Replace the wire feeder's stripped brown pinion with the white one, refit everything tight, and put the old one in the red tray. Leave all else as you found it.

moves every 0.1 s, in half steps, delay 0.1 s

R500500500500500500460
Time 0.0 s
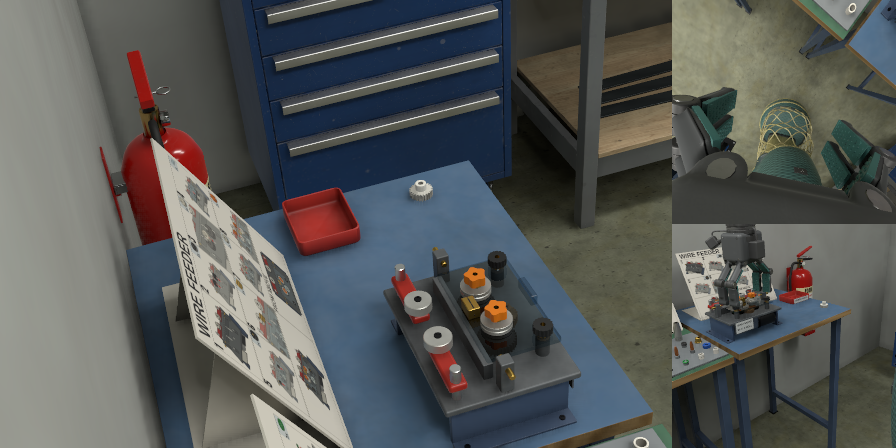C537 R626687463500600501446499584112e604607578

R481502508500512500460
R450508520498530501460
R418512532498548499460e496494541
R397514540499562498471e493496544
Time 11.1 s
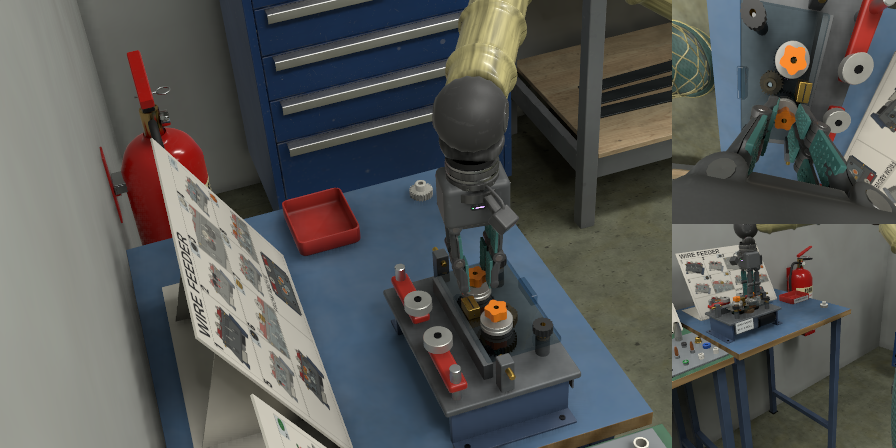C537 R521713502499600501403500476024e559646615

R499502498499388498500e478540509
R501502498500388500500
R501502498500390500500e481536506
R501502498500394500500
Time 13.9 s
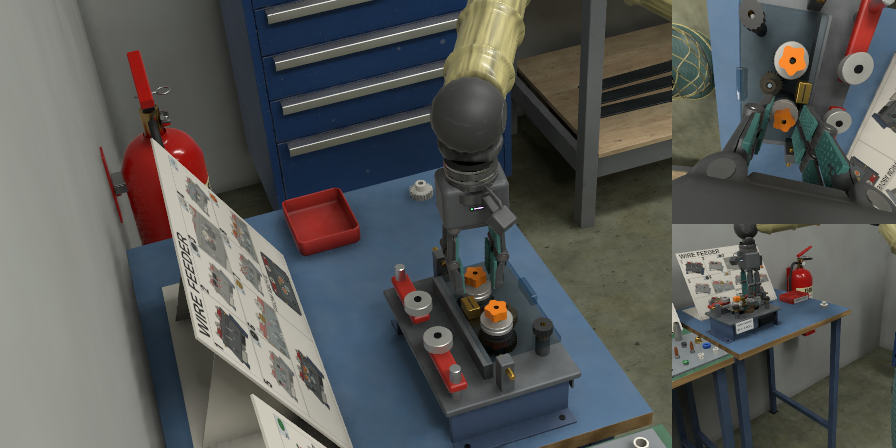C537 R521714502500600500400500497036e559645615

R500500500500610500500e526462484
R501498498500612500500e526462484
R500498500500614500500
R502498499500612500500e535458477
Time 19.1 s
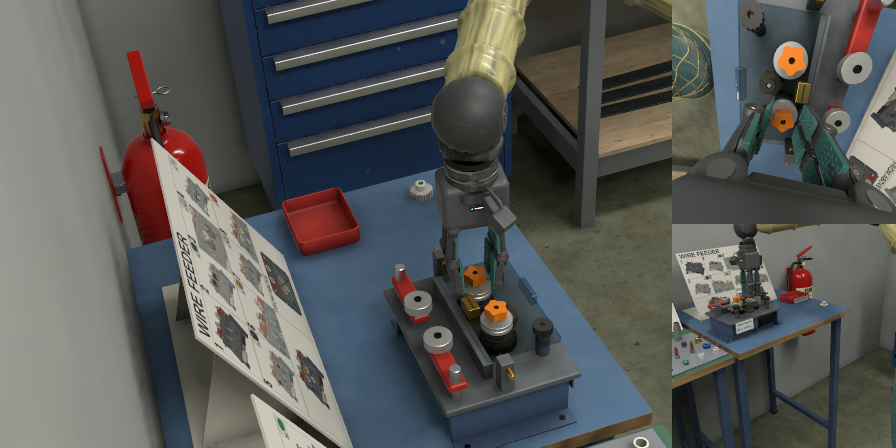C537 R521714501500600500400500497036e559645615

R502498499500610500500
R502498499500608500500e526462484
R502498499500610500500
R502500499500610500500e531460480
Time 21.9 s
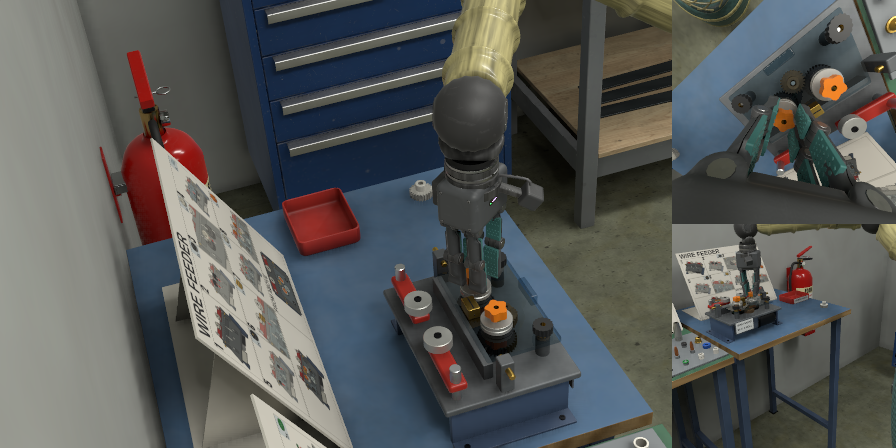C537 R521713502500600500450500414023e554655618

R499498498500394500500
R499496498500394500500e485528500
R499498498500394500500
R499498498500396500500e487528500
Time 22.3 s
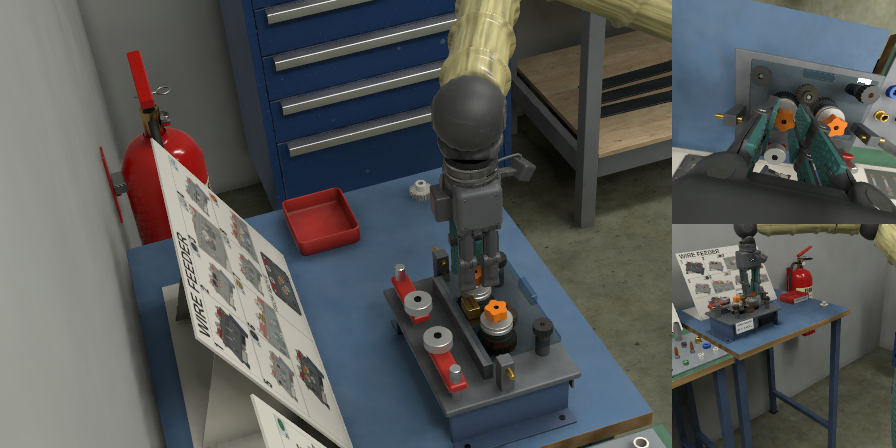C537 R521713501500600500527500404023e551661618

R499496498500400500500
R500498500500430500500
hold
hold
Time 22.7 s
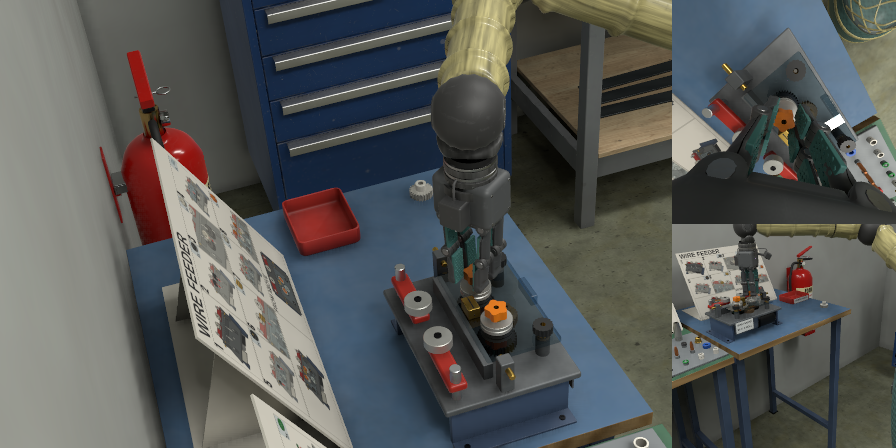C537 R521712501500600500581500442023e549665618

R500498500500500500500
hold
hold
R502488499
R500472500500502500500e501494498
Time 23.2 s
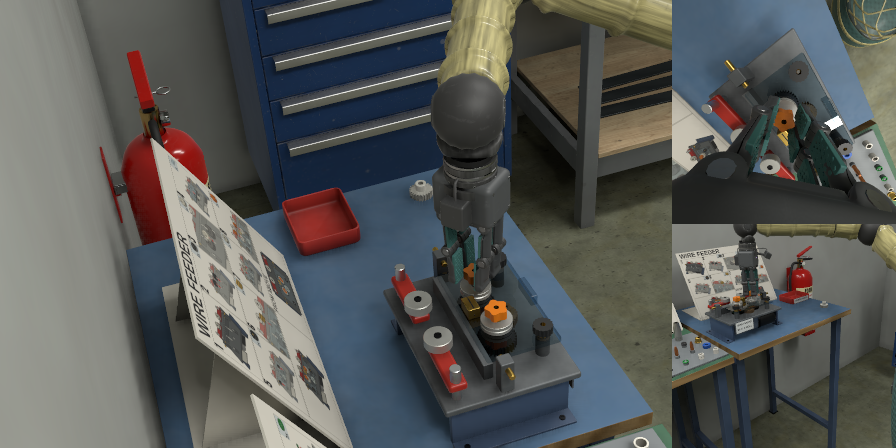C537 R521712501500600500583500444023e549665618

R482466516500524500500e504492507
R459474538500554500500e507490523
R439484559500582500500e509490535
R425492569501596502500e510492539
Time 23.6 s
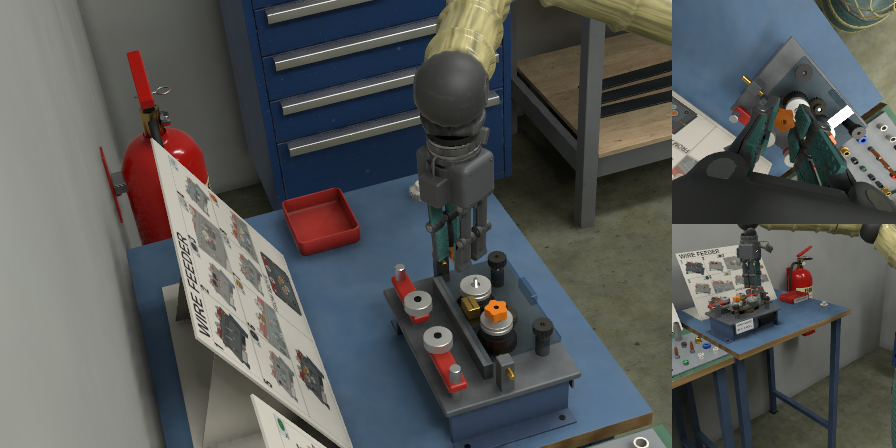C537 R515706507500600500564500423023e550663620

R420500575501604502500e508496539
R419502577501606502500e507496537
R422514574500604500500e506500534
R427534568500604500500e502508529
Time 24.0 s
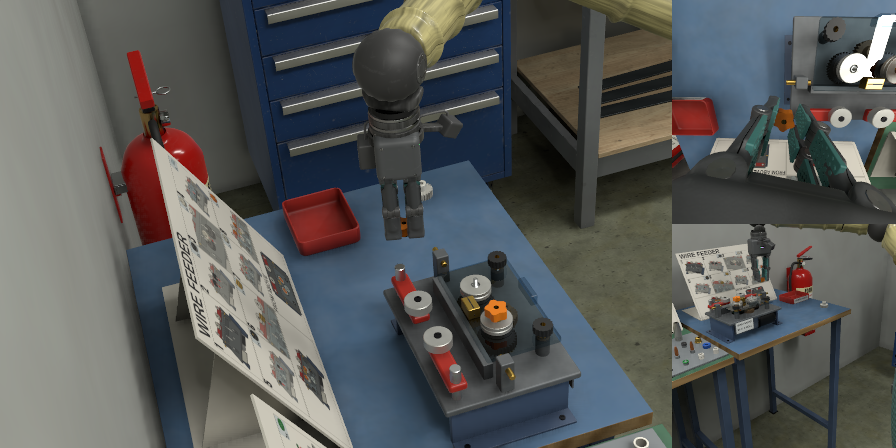C537 R498706523500600500492500400023e551662629

R435556560502606501500e499514525
R441572554502606501500e496520522
R446582550501604502500e496522520
R448586549501606502500e495522518
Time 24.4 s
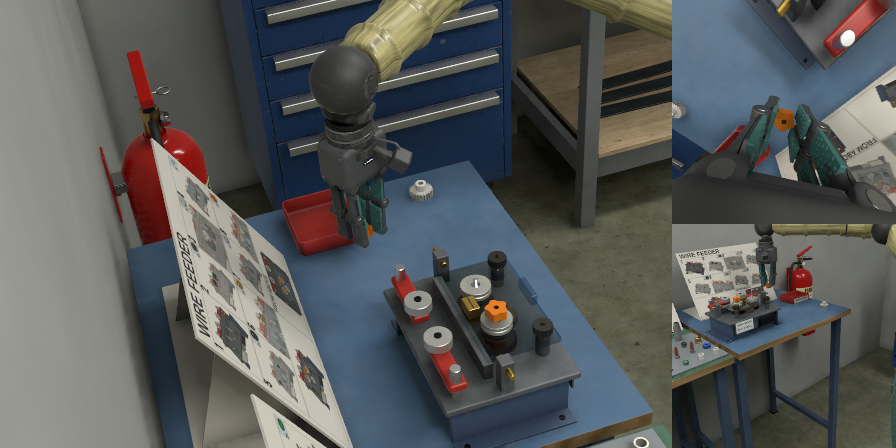C537 R483720536501600500423501436023e551665634

R453580546501600502500e494522514
R458574540501590502500e495520510
R469564528501574502500e495518506
R479550519501558502500
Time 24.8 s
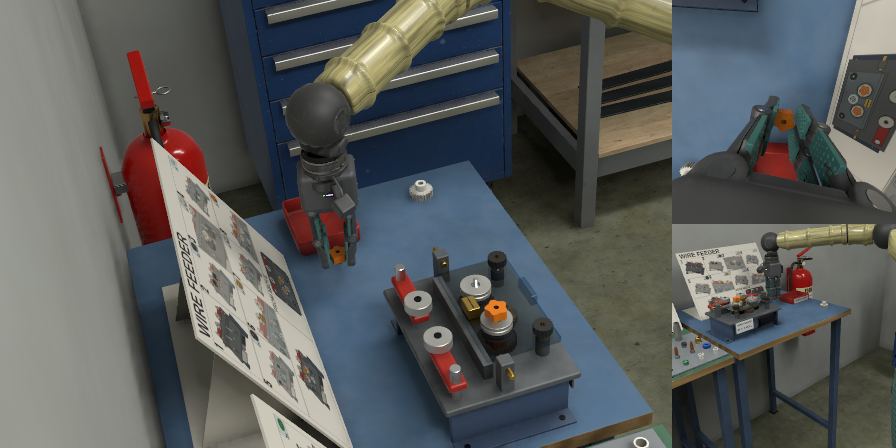C537 R473737545500600501400500501023e550670637

R491534511501536502500
R497520503
R500508500500502500500
hold
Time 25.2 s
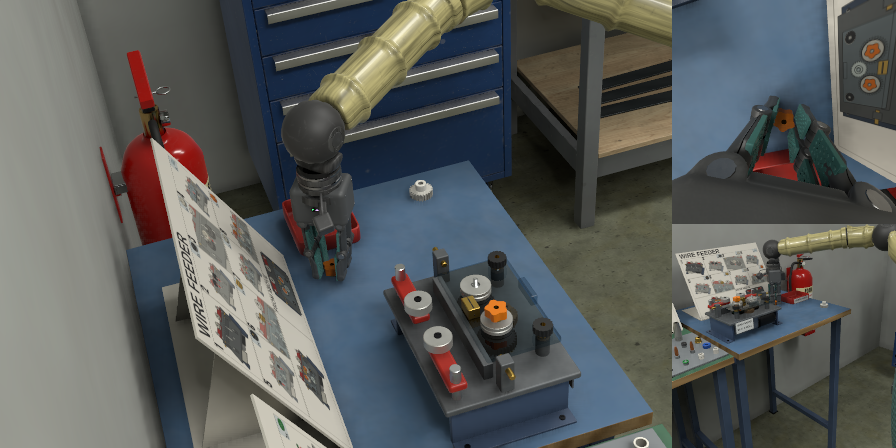C537 R471743547500600501403499523023e549672638

hold
R500500500
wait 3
R502500499500500500514
hold
hold
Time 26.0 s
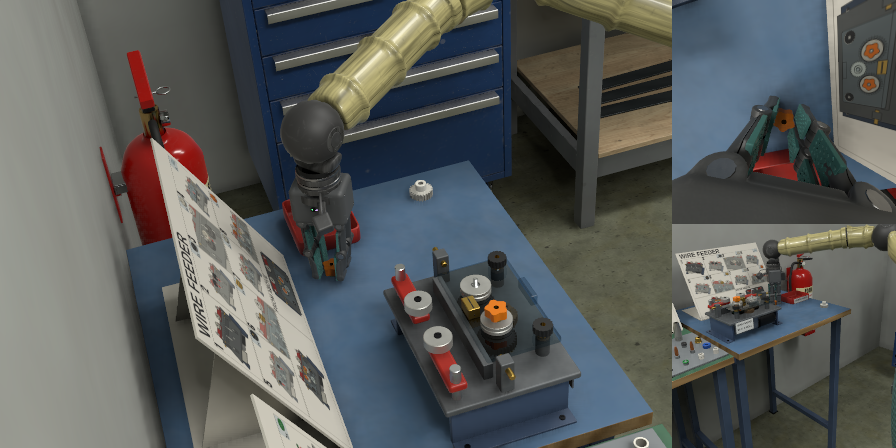C537 R471743547500600500403500523026e549672638

hold
R501490498500502500503
R505462494500514500500
R511430488500530500500
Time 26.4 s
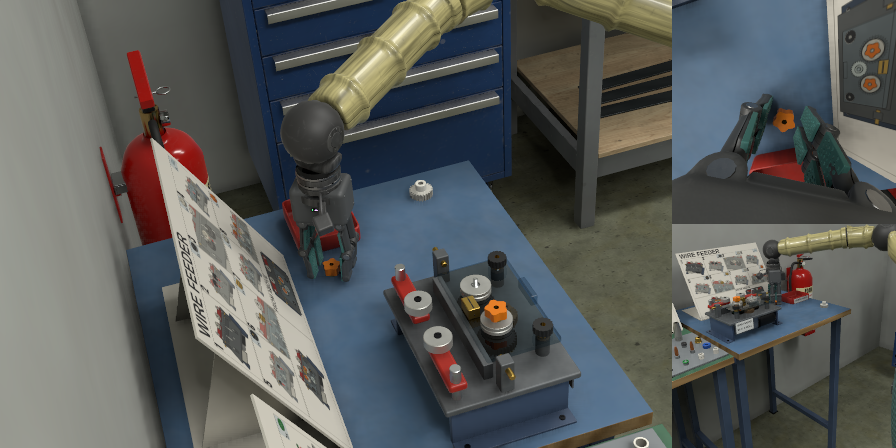C537 R471743547500600500403500524041e549672638

R527410471500558500500e516454485
R539406457500582500500e518446478
R547408448500594500500e522438470
R548410444500596500500e526434463
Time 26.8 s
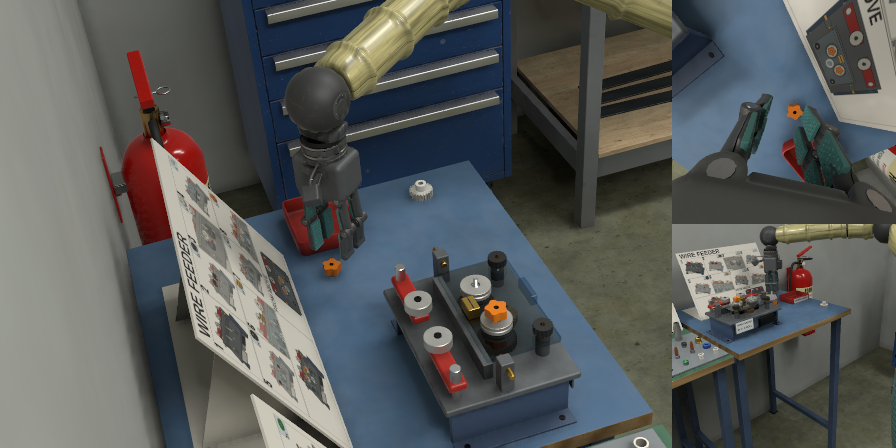C537 R476726542500600500420500560041e553663635

R554422437500598500500e537418449
R562442429500596500500e554394431
R566458423500594500500e557400426
R570474420500594500500e548424431
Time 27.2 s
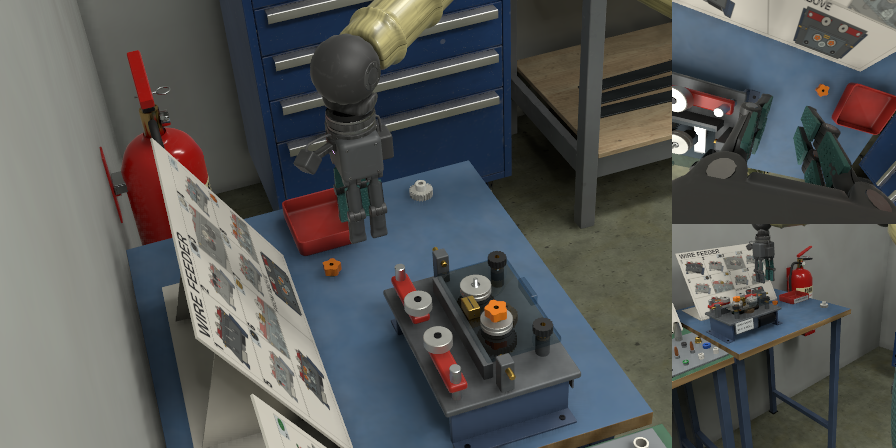C537 R487711529500600500480500598041e561644624

R571492419500594500500e540442433
R573500417499594498500e541448431
R575498412498596499500e548448425
R579496411498598501500e554448418
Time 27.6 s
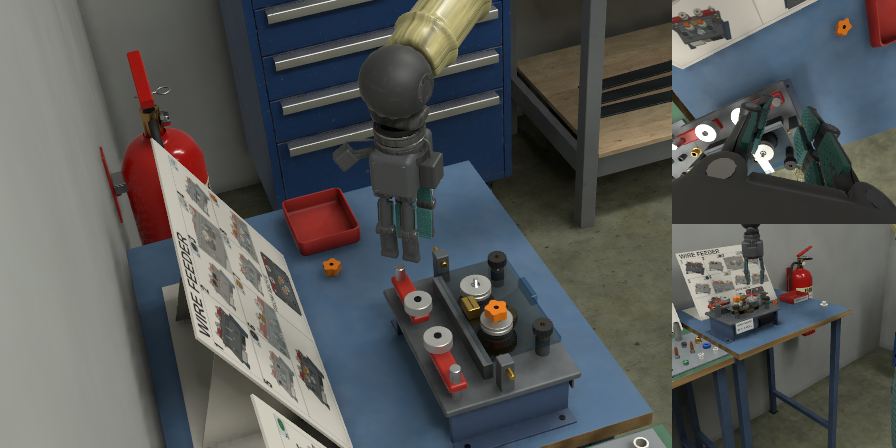C537 R502708512500600501548499588041e571630608

R579498411500600500500e561448412
R576498414500596500500e562454410
R567498425498582501500
R550498445498562501500
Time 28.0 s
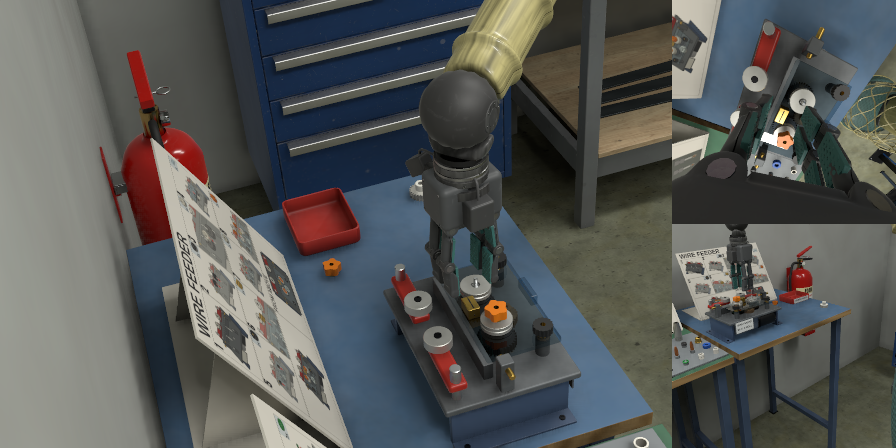C537 R519708493500600501595500533041e584619589

R525498473498534499500
R506500492499510498500
hold
hold
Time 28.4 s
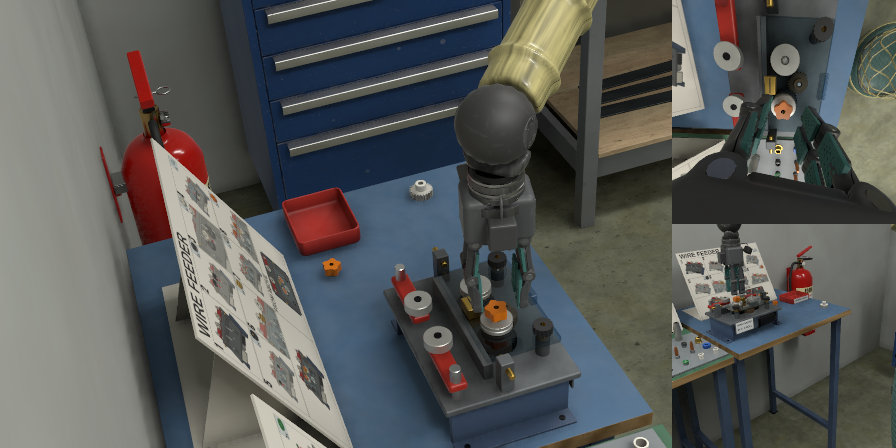C537 R526707485500600500600500503041e590615581

R500516500
R498532501
R498536501e488510502
R500528500498500501460
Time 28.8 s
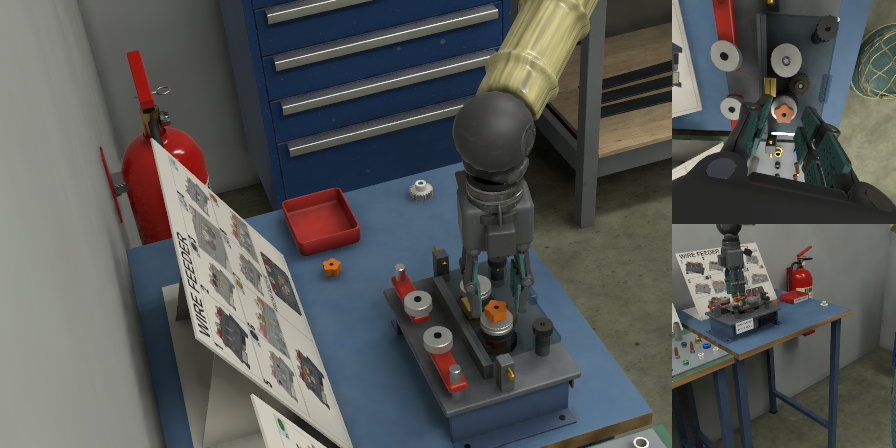C537 R526711485500600501600500504041e590616580

R502514501
hold
hold
hold
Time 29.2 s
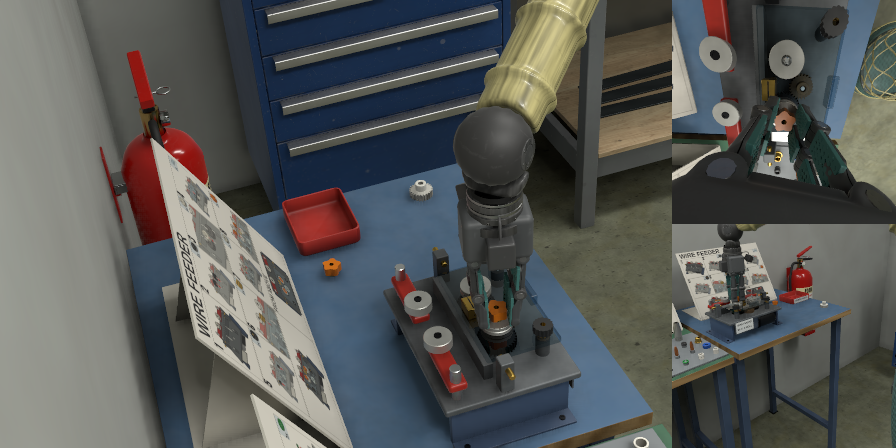C537 R526715486500600500600500504023e588617580

hold
R499500498500452500500
R500500500500402500500e452530540
R498500501500382500500e441540547
R498500501500382500500e443544545
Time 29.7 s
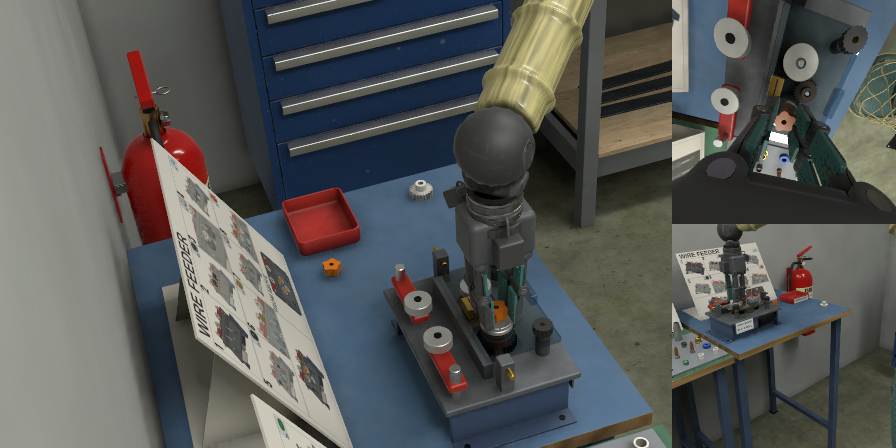C537 R526715486500600500592500538023e584620584

R498500501500382500500
R498500501500382500500e450546536
R498500501500384500500
R498500501500388500500e456546528
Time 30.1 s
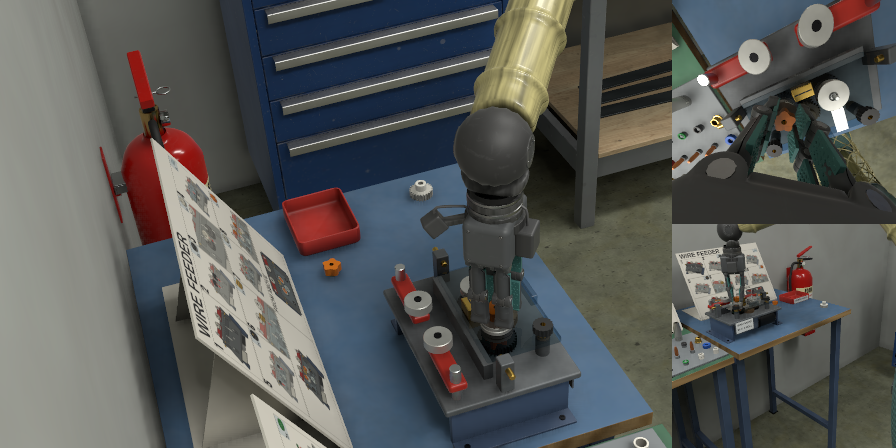C537 R526715486500600500530500595023e573629593

R498500501500388500500
R498500501500386500500e461544522
R498500501500388500500
R498500501500388500500e467544516
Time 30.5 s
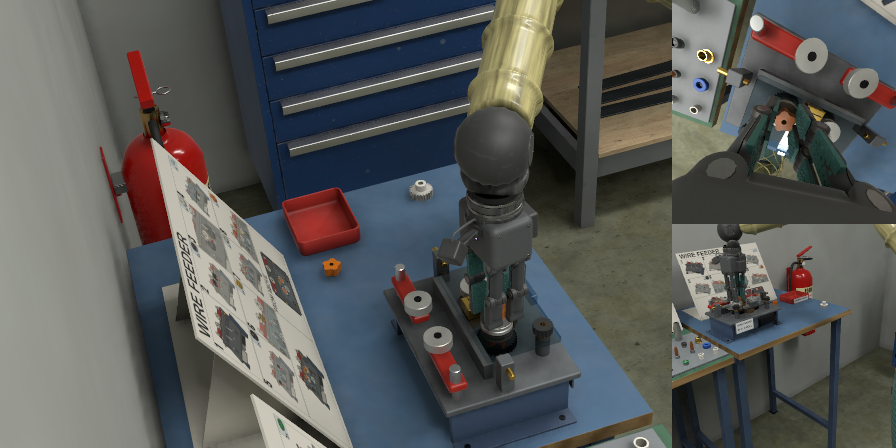C537 R526714485500600500449500586023e564638598

R498500501500390500500
R498500501500392500500e472540513
R498500501500392500500
R498500501500392500500e476538510
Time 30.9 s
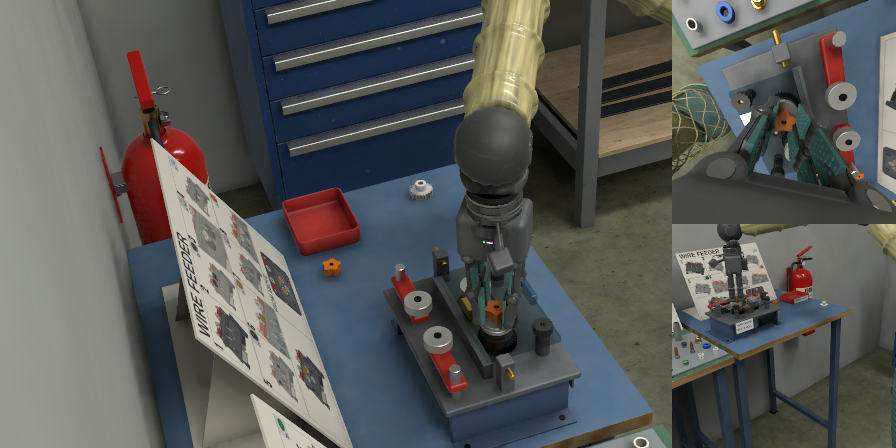C537 R526714485500600500402500521023e558646601

R498500501500392500500
R498500501500394500500e480536508
R498500501500394500500
R499500502500392500500e481534506
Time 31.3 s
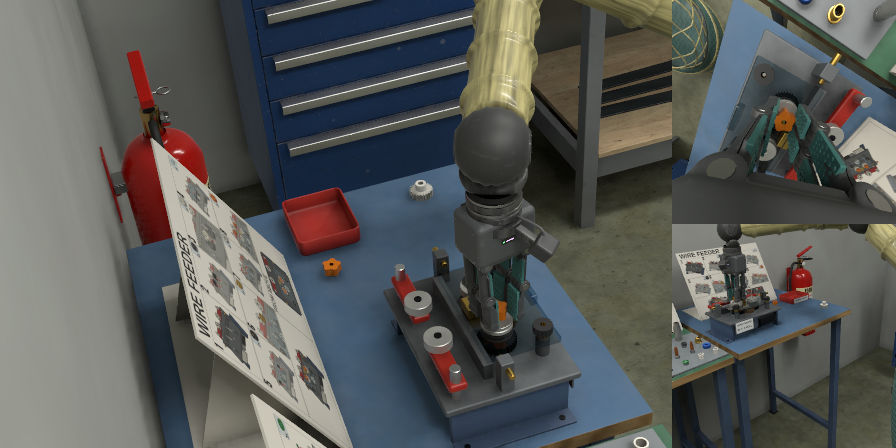C537 R526714485500600500417500445023e554654603

R499500502500392500500
R499500502500392500500e485532505
R499500502500394500500
R499500502500394500500e485532507
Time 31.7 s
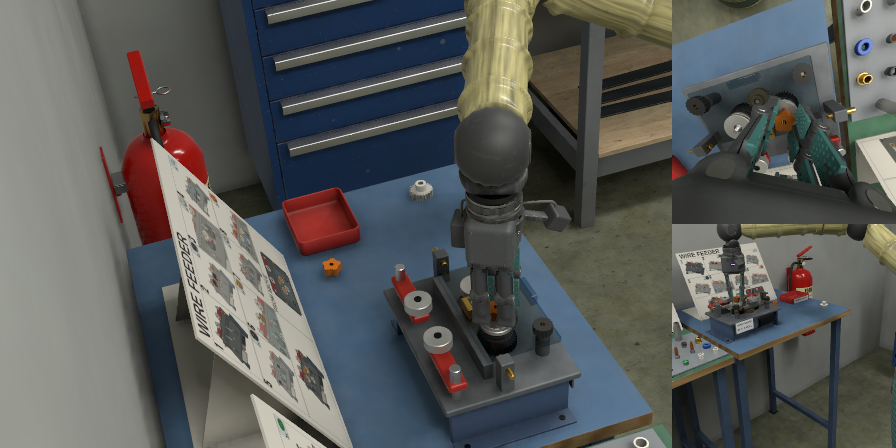C537 R526714485500600500482500402023e550660603

R499500502500392500500
R499500502500392500500e488528502
R499500502500392500500
R499500502500410500500e490522503
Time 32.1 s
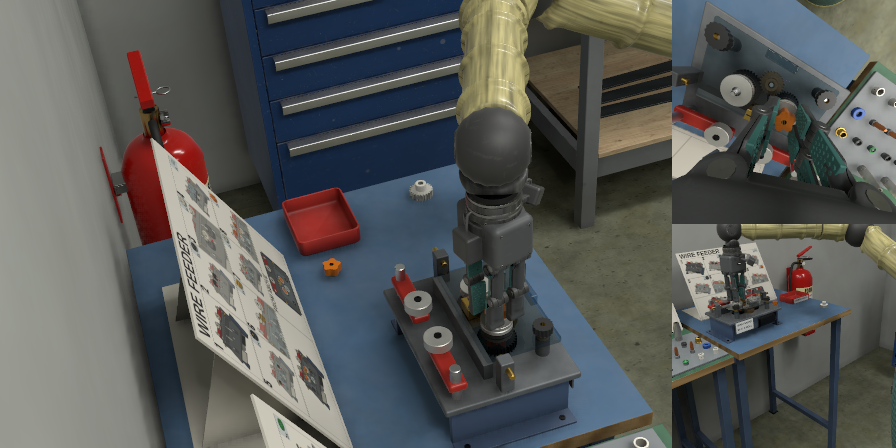C537 R526714485500600500558500418023e548666603

R499500502500450500500
hold
hold
R500500500
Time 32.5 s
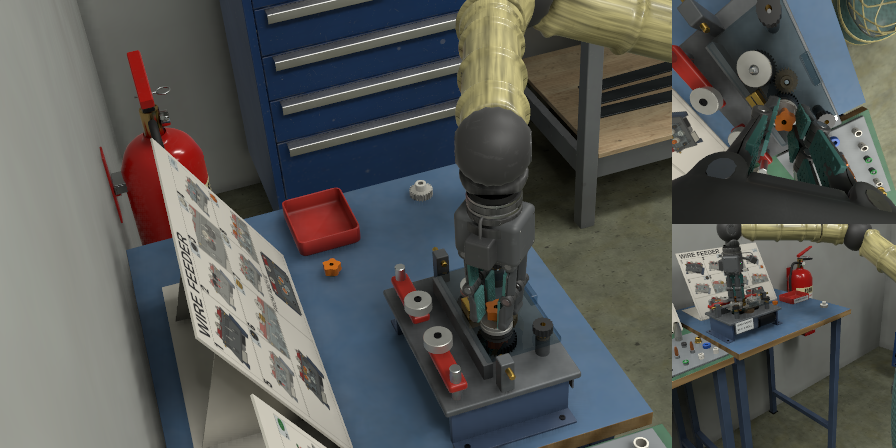C537 R526714485500600500586500449023e546669603

hold
hold
hold
R500500500
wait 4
R500500500500544500513
R499500502500586500500e507482504
R499500502500602500500
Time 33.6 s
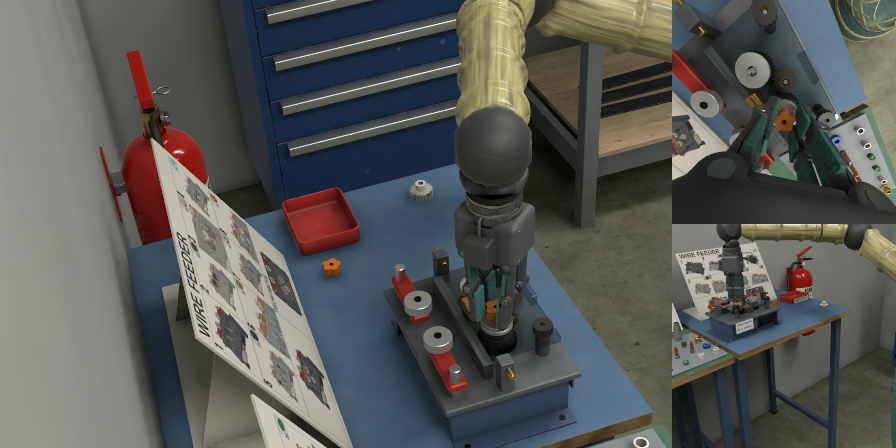C537 R526714485500600500579500438024e547667603

R498500501500604500500e509480503
R501498498500604500500
R501500498500604500500
R502498499500604500500e513472500
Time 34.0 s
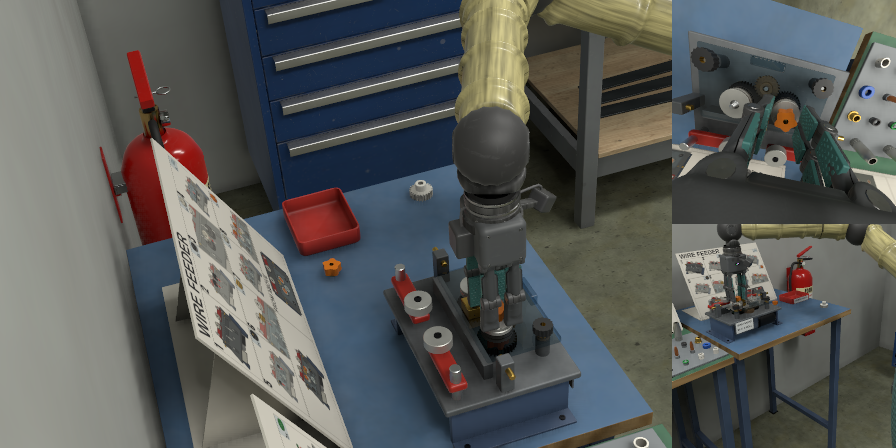C537 R525714486500600500514500401036e549663603

R502498499500604500500
R500500500500604500500e515474500
R500500500501606502500
R502498499500608500500e518470497
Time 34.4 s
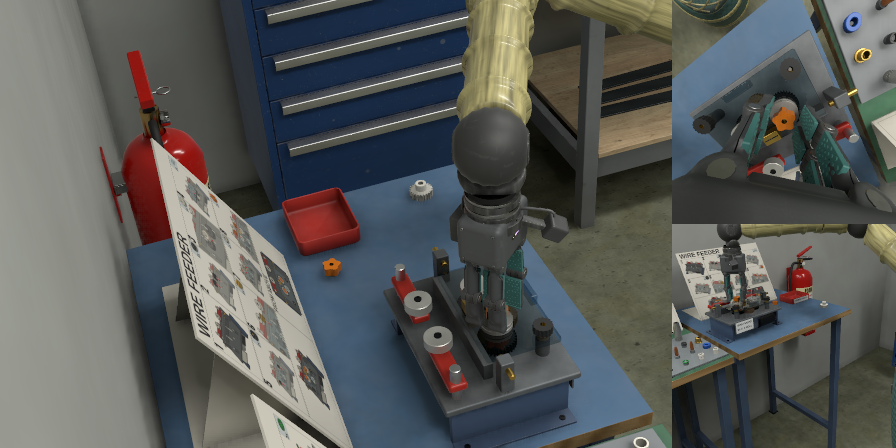C537 R526714485500600500440500420036e552656603

R502496499500610500500
R500500500500610500500e519468494
R500500500500608500500
R502498499500608500500e520466492
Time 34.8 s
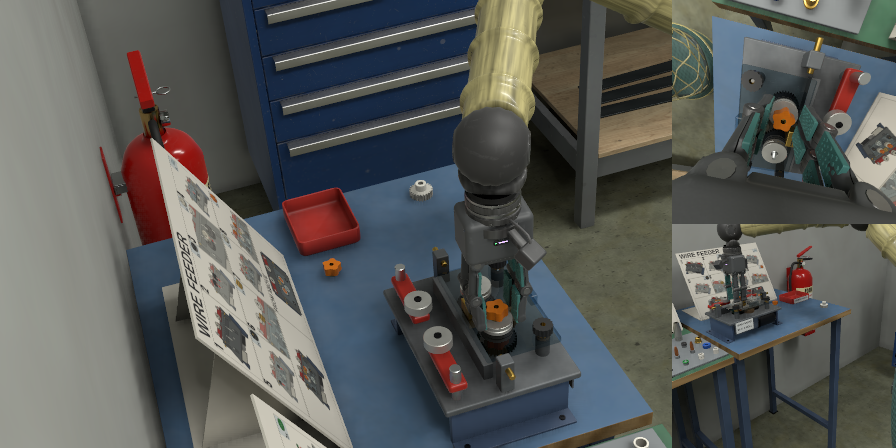C537 R526714486500600500401500489036e556649602

R501498498500608500500
R501498498500610500500e526464488
R500498500500608500500
R500498500500610500500e531462484
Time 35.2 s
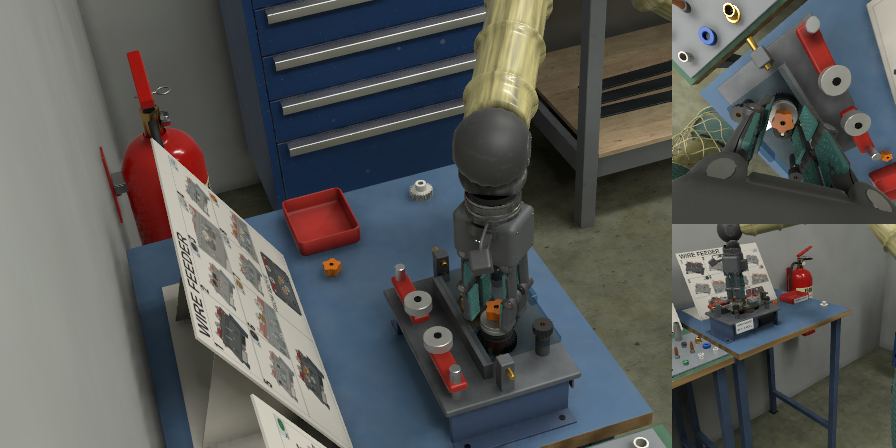C537 R526714485500600500424500565036e561641599

R502498499500614500500
R502500499500614500500e535460479
R502498499500614500500
R500498500500614500500e542458473
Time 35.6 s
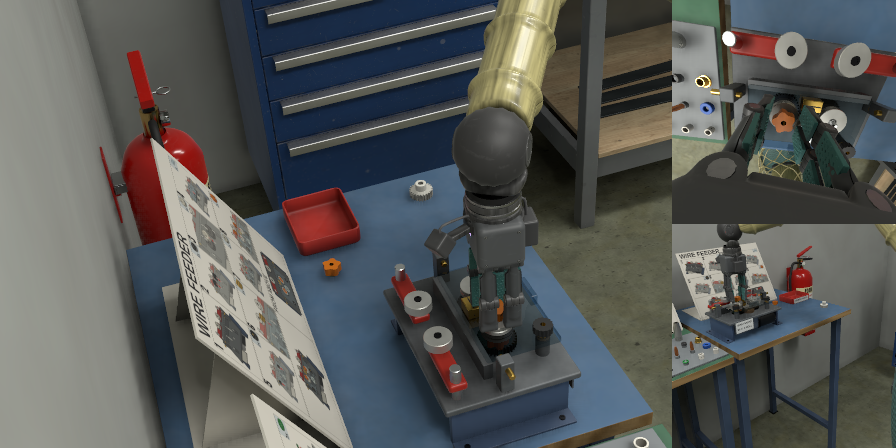C537 R526715486500600500497500600036e569633595

R501498498500610500464
R502498499500544500500e515486489
R500498500501450502500
R498498501500396500500e457540530
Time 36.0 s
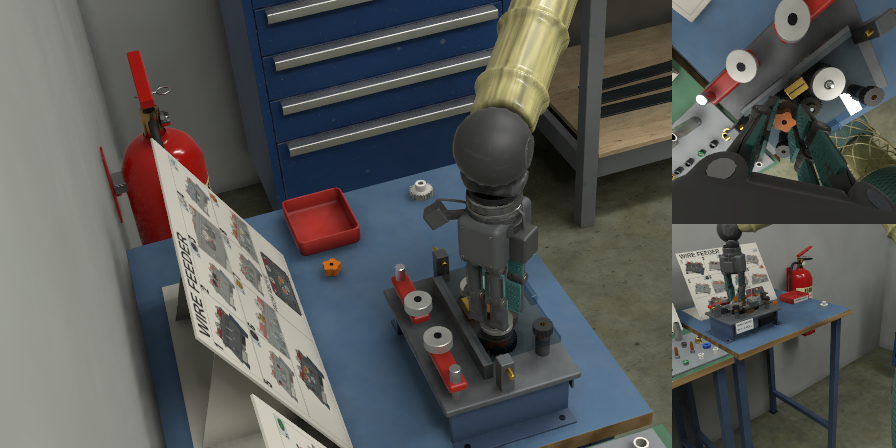C537 R526715486500600500559500581024e576626590

R498498501500384500500
R499498498500384500500e457546530
R499498498498384501500
R499498498498384501500e463546522
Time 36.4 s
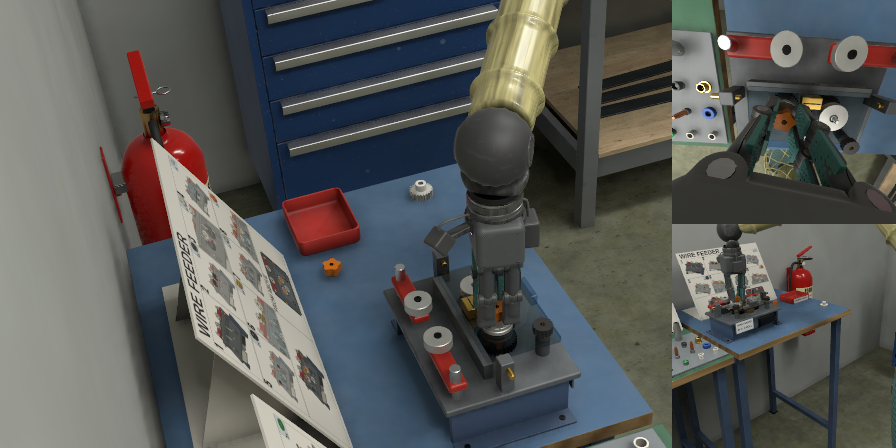C537 R526714485500600501483499599023e567634596

R499498498500386500500
R499498498500388500500e467544516
R499498498500390500500
R499498498500388500500e472540513
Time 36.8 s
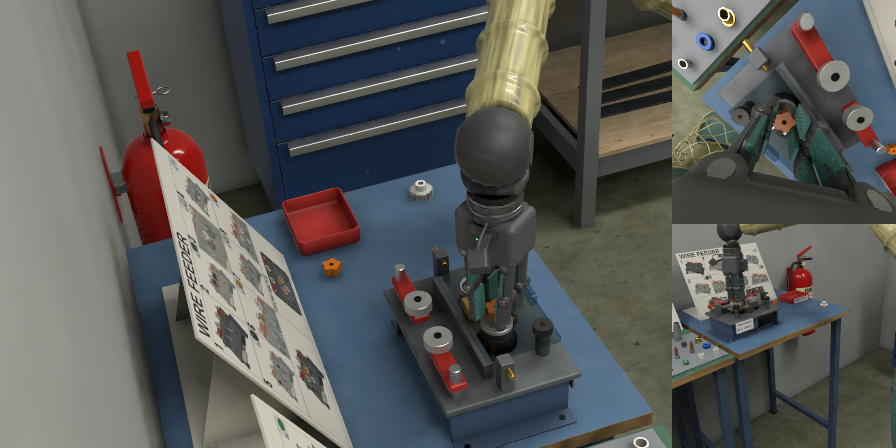C537 R526714485500600501416499554023e560643600

R499498498500388500500
R499498498500388500500e476540511
R499498498500390500500
R499498498499390498500e480536508
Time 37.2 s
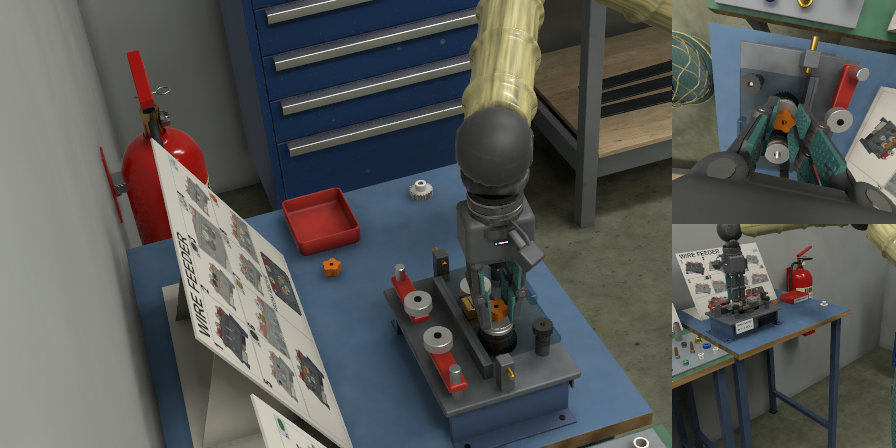C537 R526714485499600501403500475023e555651602

R499498498499390498500
R499498498499392498500e481536506
R499498498500392500500
R499498498500392500500e484534503
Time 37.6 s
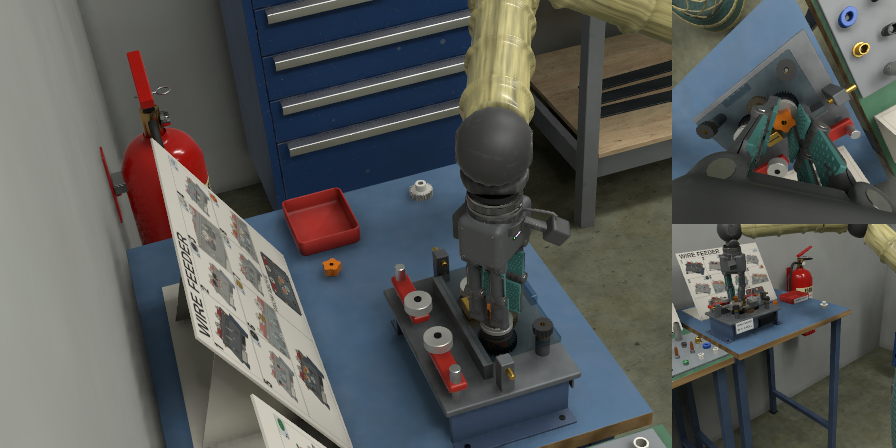C537 R526714485500600500450500413023e552657603

R499498498500394500500
R499498498500394500500e486530502
R499498498500394500500
R499498498500394500500e487528500
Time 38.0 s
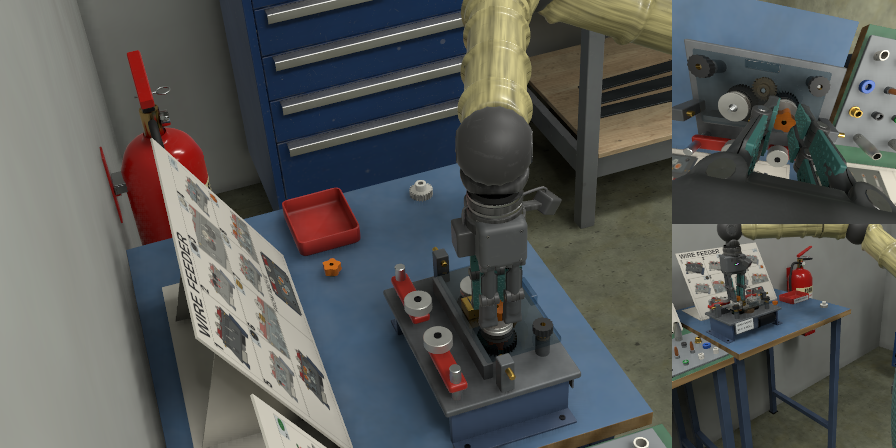C537 R526714485499600500526500403023e549664603

R499498498500394500500
R499498498500416500500
R499498498500458500500e495514497
hold
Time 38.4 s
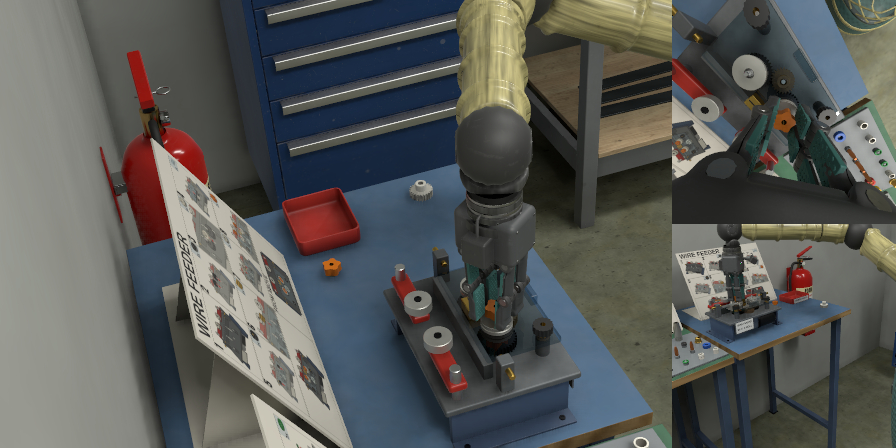C537 R526714485500600500583500444023e547668604

hold
hold
R502500499500500500500
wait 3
R500500500500540500513
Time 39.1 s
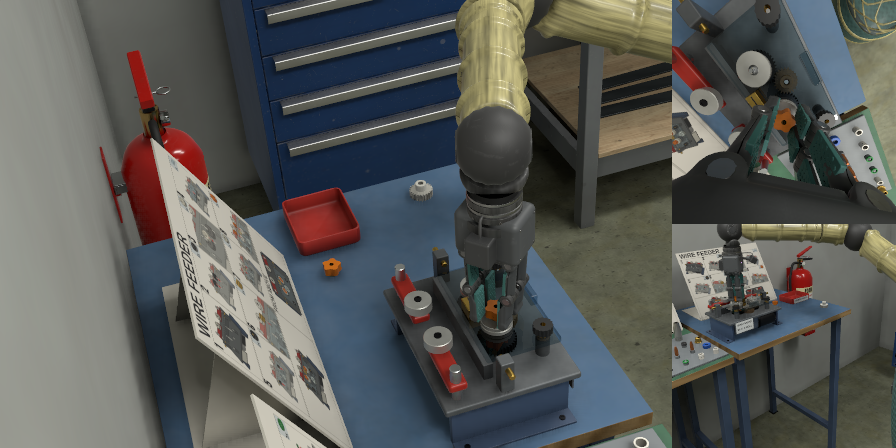C537 R526714485500600500585500448023e546669604

R500498500500584500500e508480500
R500498500500604500500
R500500500500604500500e510478499
R500498500500604500500
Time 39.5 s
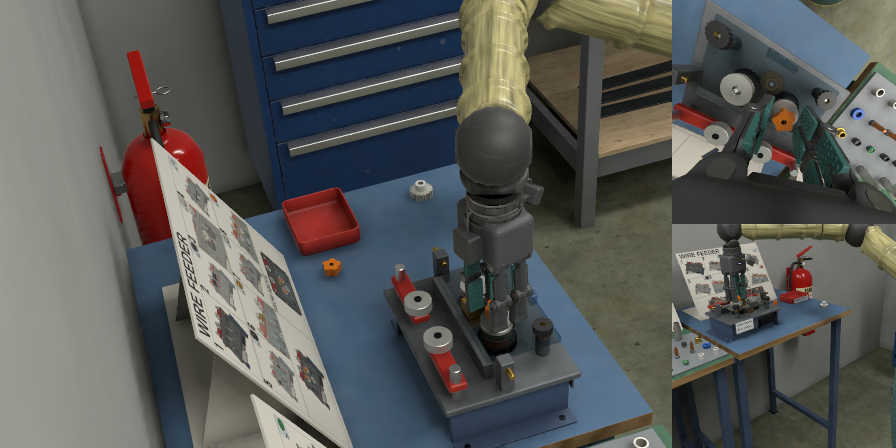C537 R526714485500600500541500409036e548665604

R500500500500604500500e510476499
R502498499500604500500
R502500499500604500500e512476498
R500498500500604500500
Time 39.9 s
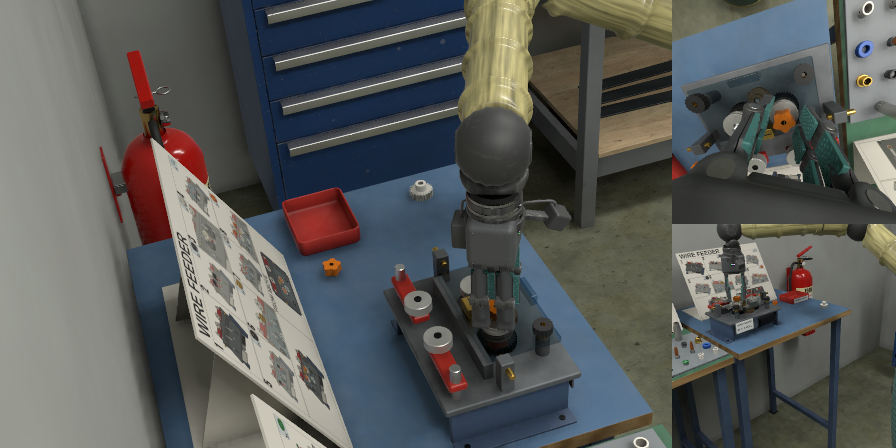C537 R526714485500600500465500406036e550660603

R500498500500606500500e516472497
R500498500500608500500
R502498499500608500500e517468495
R499498498500608500500
